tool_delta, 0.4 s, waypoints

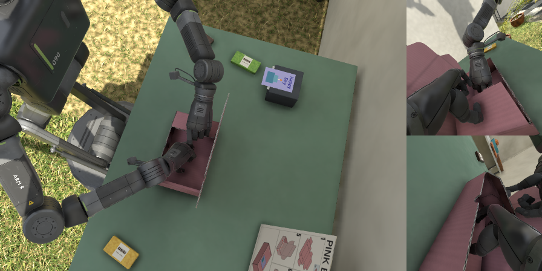R -27 1135 300, 34 94 -8, 37 -6 93, 56, tips 11 11 123, 23 80 125, 7 83 125, -9 40 65, -21 39 59. L -1 1040 364, -6 97 -25, 18 26 95, 28, tips 16 -17 107, 16 -77 108, 6 -43 74, -10 -40 66, -22 -39 59. Base. Camera 1153, 3 94 33, 100 -3 0

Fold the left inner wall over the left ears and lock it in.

R506497510501501500503t503499501i501503501m500500500l500500500 L499510481515501500501t500500500i500500500m500500501r500500500l500500499 B500500500
